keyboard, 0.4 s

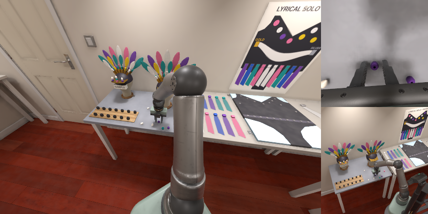R -12 595 547, -1 100 0, 99 1 -16, 32. Base. Head -27 40. Camera 612, 0 64 77, 100 0 0

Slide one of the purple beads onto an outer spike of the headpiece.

> f3
